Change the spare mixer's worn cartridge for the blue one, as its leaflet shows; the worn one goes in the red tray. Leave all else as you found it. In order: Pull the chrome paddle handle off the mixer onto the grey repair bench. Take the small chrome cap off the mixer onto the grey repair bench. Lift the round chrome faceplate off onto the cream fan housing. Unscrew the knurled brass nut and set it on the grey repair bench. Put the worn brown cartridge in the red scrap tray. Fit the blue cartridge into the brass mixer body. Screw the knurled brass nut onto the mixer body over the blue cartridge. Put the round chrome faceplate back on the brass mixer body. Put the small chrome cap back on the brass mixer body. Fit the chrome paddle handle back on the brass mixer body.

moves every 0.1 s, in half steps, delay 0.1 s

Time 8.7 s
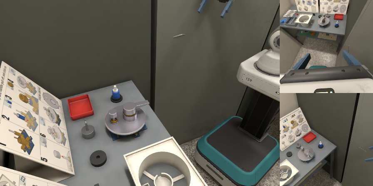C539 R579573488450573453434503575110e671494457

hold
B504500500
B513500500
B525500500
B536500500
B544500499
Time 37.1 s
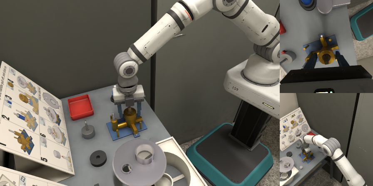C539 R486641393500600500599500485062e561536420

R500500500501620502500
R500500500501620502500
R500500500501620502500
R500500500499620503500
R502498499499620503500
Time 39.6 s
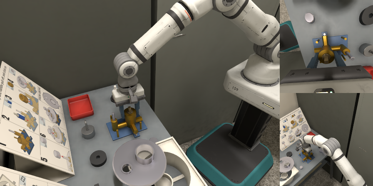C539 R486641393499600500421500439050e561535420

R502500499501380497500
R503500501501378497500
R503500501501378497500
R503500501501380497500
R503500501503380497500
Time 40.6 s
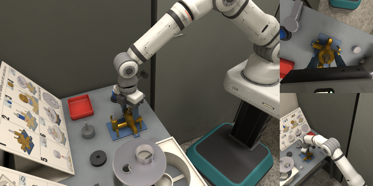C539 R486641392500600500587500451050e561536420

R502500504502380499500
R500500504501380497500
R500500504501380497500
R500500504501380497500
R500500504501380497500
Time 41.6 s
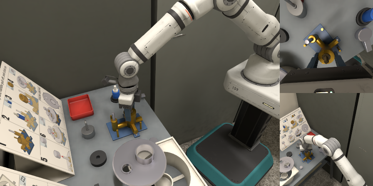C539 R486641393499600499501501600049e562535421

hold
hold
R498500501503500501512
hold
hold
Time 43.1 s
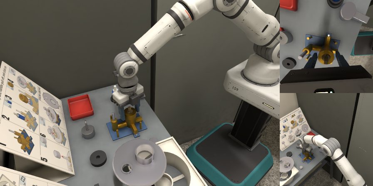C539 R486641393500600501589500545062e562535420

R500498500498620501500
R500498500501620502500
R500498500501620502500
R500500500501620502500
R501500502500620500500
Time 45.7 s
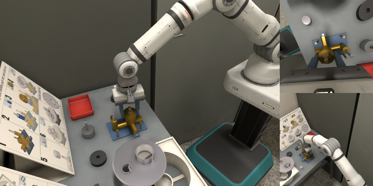C539 R486641393500600500407500463049e561536420

R500500500499386498500
R500500500499380498500
R501500502501380497500
R501500502501380497500
R501500502501380497500
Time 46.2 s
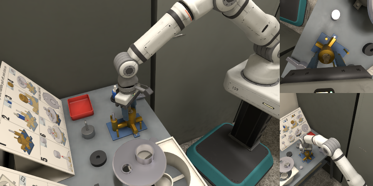C539 R486641393499600500482500402049e562535420

R501500502501380497500
R501500502502380499500
R501500502502380499500
R501500502502380499500
R502500504502380499500
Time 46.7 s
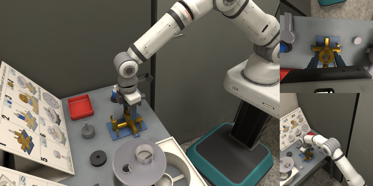C539 R486641392500600500576500435049e562535420

R502500504502380499500
R502500504502380499500
R502500504502380499500
R502500504502380499500
R500500504501380497500
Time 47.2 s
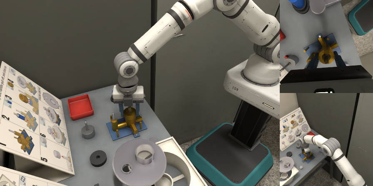C539 R486641392499600500595501532049e562535420

R499500503501380497500
R499500503501380497500
R499500503502380499500
R499500503502380499500
R499500503502386499500
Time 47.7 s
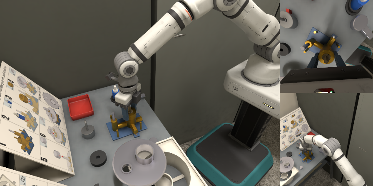C539 R486641393499600500531501595049e562535421

R499500503502424499500
hold
hold
hold
R499500503502500499513
hold
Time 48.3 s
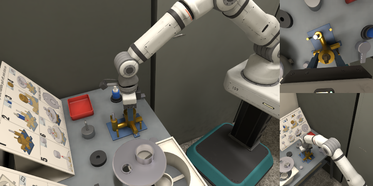C539 R486640393500600499487501599049e562535421

hold
hold
hold
hold
R500500500500526500500
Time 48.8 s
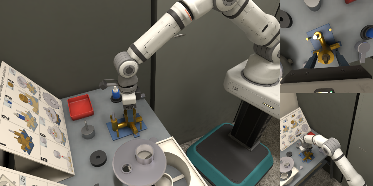C539 R486641393500600500488500599062e562535421

R500500500501570502500
R500498500501604502500
R502498499501618502500
R500498500500620500500
R500500500500620500500
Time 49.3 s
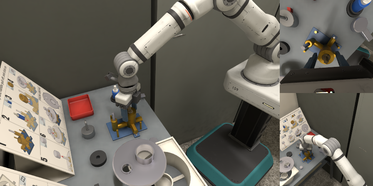C539 R486640393500600500564500577062e562535420

R500500500501620502500
R500500500501620502500
R500500500501620502500
R501500502499620503500
R500500500499620503500
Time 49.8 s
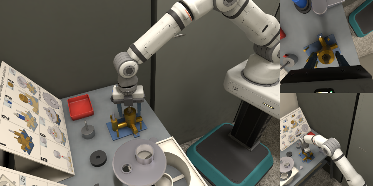C539 R486641393500600501599500484062e562535420

R500498500500620500500
R500500500500620500500
R500500500500620500500
R502498499501620502500
R500498500501620502500
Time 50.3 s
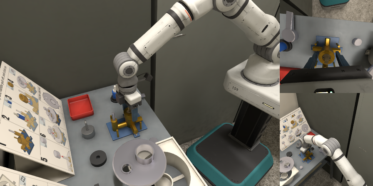C539 R486640393500600501527501404062e561535420

R500500500501620502500
R501500502499620503500
R501500502499620503500
R500498500499620503500
R500500500500620500500
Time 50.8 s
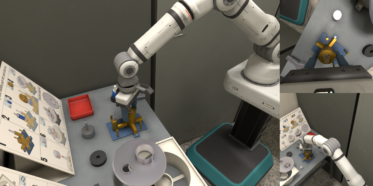C539 R486640393500600500431500428062e562535420

R500500500500620500500
R500500500500594500500
R500498500501550502500
R500500500501516502500
hold
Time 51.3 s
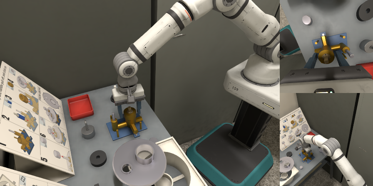C539 R486641393500600501403500474062e562535420

R500500500500500500460
R500498500500498500460
R500498500500498500460
R500500500500500500460
R500500500500500500490
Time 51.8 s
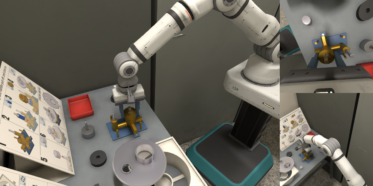C539 R486641393500600501404500473050e561535420

R500500500498500501490
R500500500500476500490
R500498500499432498500
R500498500499396498500
R500498500499382498500
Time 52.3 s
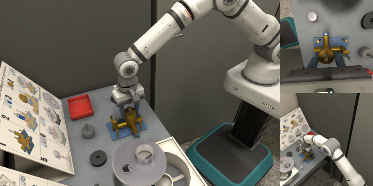C539 R486641393500600500421500438049e562535420

R501498502501380497500
R501498502501380497500
R501498502501380497500
R501498502501380497500
R501496502501380497500
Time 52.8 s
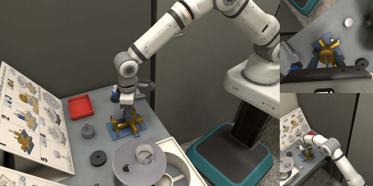C539 R486640393500600500523500403049e562535421

R501496502502380499500
R501496502502378499500
R501496502502378499500
R501496502502380499500
R501496502502380499500
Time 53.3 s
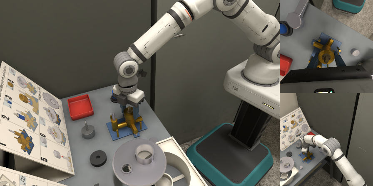C539 R486640392500600500596500471049e562535420

R501494502501380497500
R501494502501380497500
R501494502501380497500
R499494503501380497500
R499494503501380497500
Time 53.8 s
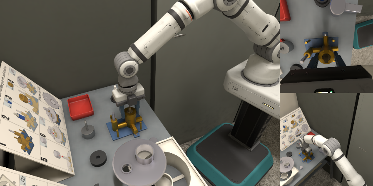C539 R486640393499600500574500567049e562535420

R499494503501380497500
R499494503501380497500
R499494503502380499500
R501496502502404499500
R500498500500448500500
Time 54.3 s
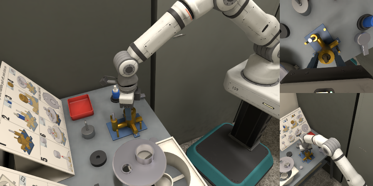C539 R486640393500600501490499599049e562535420

hold
hold
hold
R501486502
R501470502
R500446500
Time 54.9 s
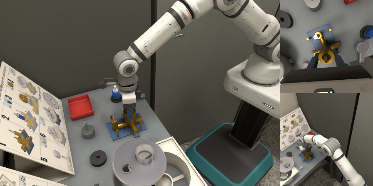C539 R486637393500600500488500599049e563534421

R496432502
R472426517500508500500
R447438537500514500500
R422476555500518500500
R412516559500520500500
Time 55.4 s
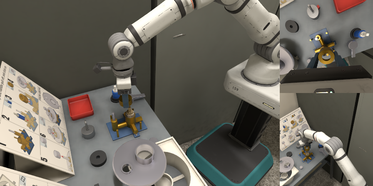C539 R479623397500600500494500600049e561534425

R419556554500520500500
R433582546500520500500
R454600534500518500500
R470602520501518502500
R485590511501514502500
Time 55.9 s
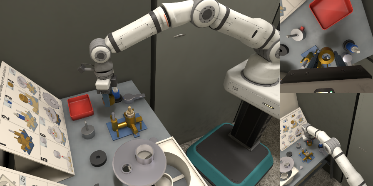C539 R461643409501600500512500599049e548556428

R493570503501512502500
R498550501
R500534500
R502518499
R502506499498500501517
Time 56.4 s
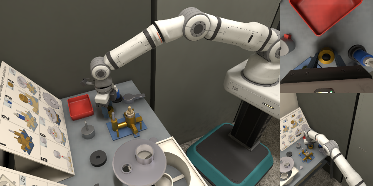C539 R460655410500600501517499598049e545563428

hold
hold
R500498500
hold
hold
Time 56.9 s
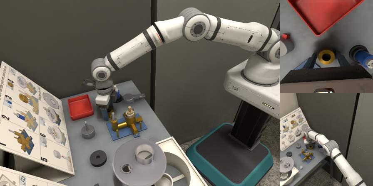C539 R460655409500600500518500598066e545562428

hold
R500484500
R500466500
R500442500
R502430499501500502492
R505418498502498514500
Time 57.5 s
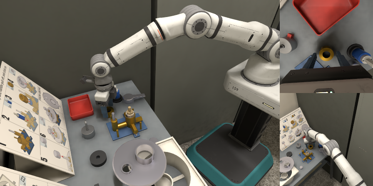C539 R460645409499600500518500598066e547557429

R514416492503494527500
R532418483505492535500
R548430476506494537500
R561446470506494537500
R569456467505494535500
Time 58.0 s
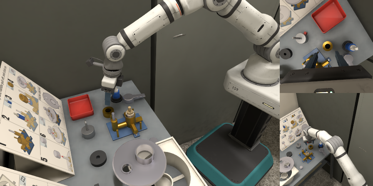C539 R469627405471596503513501599058e565529427

R573468463505492535500
R573478463505494535500
R569488467503494531500
R559494471503494525500
R550500475504496523500
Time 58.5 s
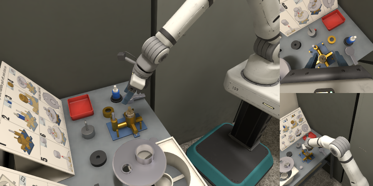C539 R485622398447585503508501600058e583513424

R545508478504496523500
R541516479501496522500
R534516483501496517500
R517510490500498511500
R505502496
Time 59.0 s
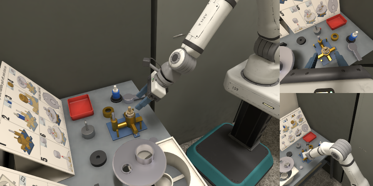C539 R495625393433574503504499600058e588511421

hold
hold
R478524501
R460548503
R451560504
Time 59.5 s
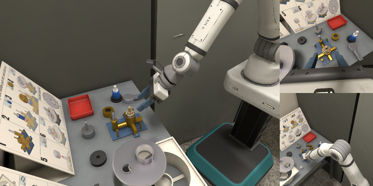C539 R491629393433574503504500600058e584515419

R458546504
R470532502
R478524501
R489514500
hold
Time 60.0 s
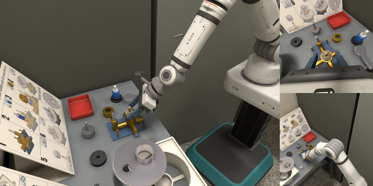C539 R484638393433574503504500600058e576522417

hold
R500498500500500500460
R499500498500500500460
R500500500500500500460
R500500500
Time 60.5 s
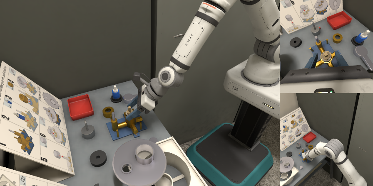C539 R484638393433574503504500600058e576522417

hold
hold
R500500500498500501460
R500500500500500500460
R501500502500500500465
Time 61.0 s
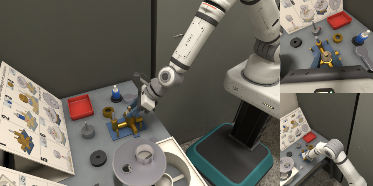C539 R484638393433574503504500600034e576522417

hold
hold
hold
R500486500
R500472500
R500450500
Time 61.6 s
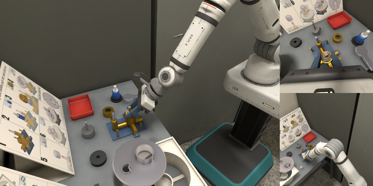C539 R484636393433574503504500600033e577520418

R495440502
R462444517500504500500
R422456535500506500500
R394476547500508500500
R389488550500506500500
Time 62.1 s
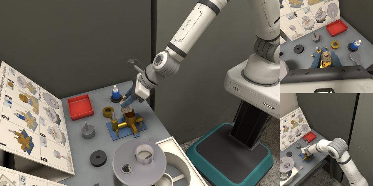C539 R474624397433574504507500600033e576520423

R391494551501506502500
R389498550501506502500
R387504551501508502500
R387510551501508502500
R390518552501508502500
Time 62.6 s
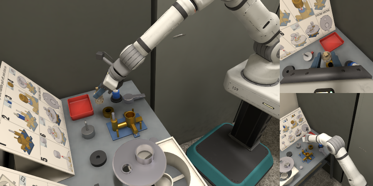C539 R443624411434574509514500599033e560535427

R396526547501506502500
R416536538501506502500
R442542526
R470530516
hold
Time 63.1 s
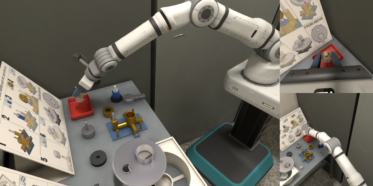C539 R425632419434574512517500598033e548554430

hold
hold
hold
R500518500
R502536499
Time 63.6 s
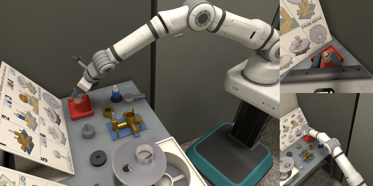C539 R425633419433574512517500598033e548554430

R502548499
R500540500
R500530500
R500520500
R502512499
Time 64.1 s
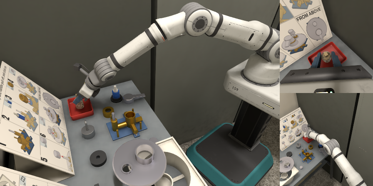C539 R425642419433574512517500598033e546559429

R500502500500502500524
hold
R500502500499500498500
hold
R501498502
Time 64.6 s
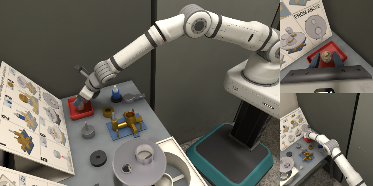C539 R425644419434574512518500598056e546560429

hold
hold
hold
R500484500
R500466500
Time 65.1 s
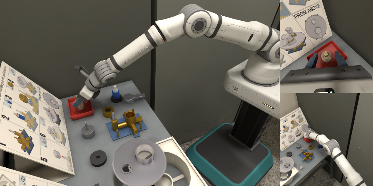C539 R425643419434574512518500598057e546559429

R500444500
R507436501
R540436511500504500500
R577448520500508500500
R604464526501510502500
